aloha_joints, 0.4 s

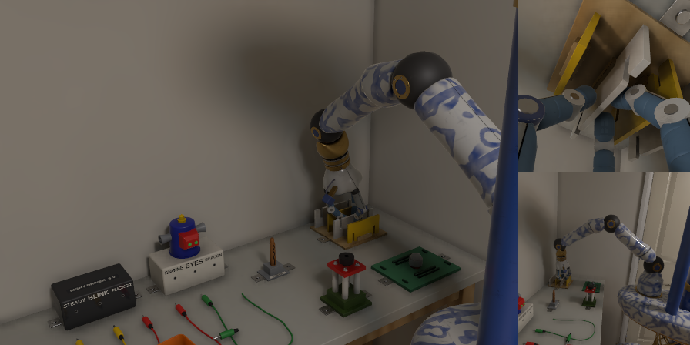R joints -26 47 -7 77 -15 57 5, 611 135 50, 12 -28 -95, 91 41 0, 15, tips 0 -16 146, 11 7 147, -15 9 146. Torso joints 472. Camera -577 492 639, 93 -11 -36, -13 -99 -4
[-0.450, 0.814, -0.123, 1.345, -0.264, 0.987, 0.088, 0.10, 0.000, -0.016, 0.146, 0.011, 0.007, 0.147, -0.015, 0.009, 0.146, 0.472]

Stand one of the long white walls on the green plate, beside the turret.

[-0.449, 0.800, -0.122, 1.341, -0.263, 1.004, 0.082, 0.02, 0.000, -0.012, 0.146, 0.005, 0.003, 0.147, -0.008, 0.005, 0.146, 0.472]
